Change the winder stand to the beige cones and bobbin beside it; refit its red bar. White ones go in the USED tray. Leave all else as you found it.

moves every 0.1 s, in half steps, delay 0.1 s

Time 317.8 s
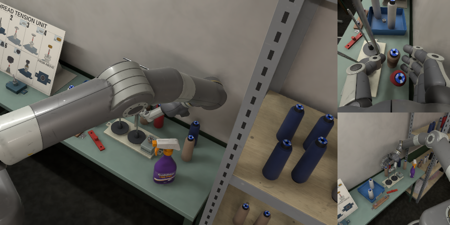C544 R504716474433564537545497589043t500466676i530533678m500532678r470532678e489622389

Rt500505500m500494500
Rm500495501
Rm500495501
Rm500495501
Rm500494500
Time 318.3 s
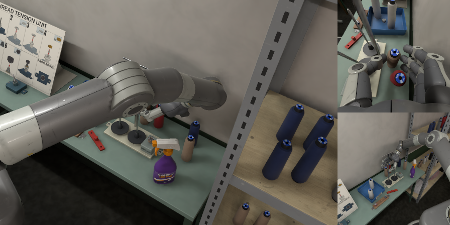C544 R504716474433564537545497589033t500470675i530533678m500527679r470532678e489622389

Rm500493500
Rt500502501m500493500
Rt500503501m500493500
Rt500505500m500492498
Rt500506499m500492498
Rt500507498
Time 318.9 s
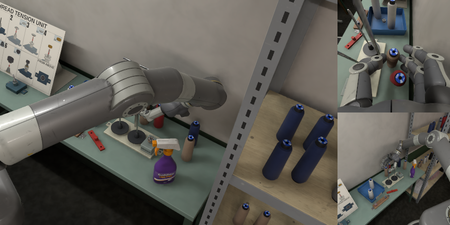C544 R504716474433564537545497589029t500470677i530533678m500523680r470532678e489621389

Rt500508497
R500498500
R500486500
R500468500
R500446500
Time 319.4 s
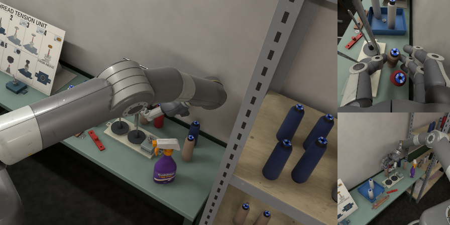C544 R504715474433564537545497589028t500472676i530533678m500524681r470532678e489621389

R500432500
R499426498
R500428500
R500438500
R500454500
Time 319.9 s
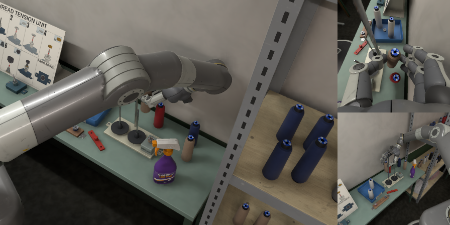C544 R504698474433565537546496589028t500472676i530533678m500524681r470532678e486610387

R500476500
R500492500
hold
hold
R501480493501502502500
